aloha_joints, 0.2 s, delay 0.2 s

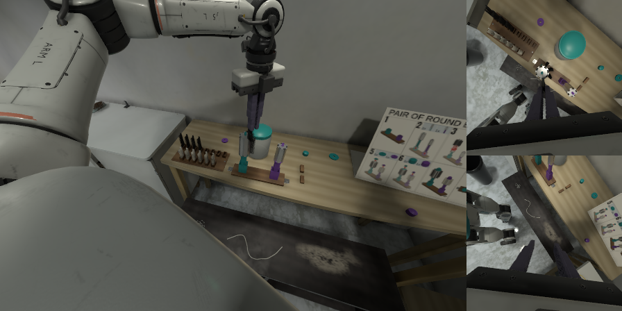R joints 118 64 -98 104 -65 89 -29, 443 -263 328, 9 28 -96, 95 -32 0, 51. L joints 121 42 -116 88 -68 87 106, 505 258 280, 0 0 -100, 91 -41 0, 6. Torso joints 326. Base. Head 38 46. Camera 134 50 576, 55 43 -72, 61 -79 0
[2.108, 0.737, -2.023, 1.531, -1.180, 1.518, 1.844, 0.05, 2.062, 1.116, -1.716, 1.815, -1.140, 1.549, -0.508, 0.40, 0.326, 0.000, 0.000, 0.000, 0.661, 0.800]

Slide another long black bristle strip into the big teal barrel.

[2.073, 0.746, -2.034, 1.554, -1.207, 1.474, 1.856, 0.00, 2.062, 1.116, -1.716, 1.814, -1.140, 1.549, -0.508, 0.40, 0.326, 0.000, 0.000, 0.000, 0.659, 0.800]
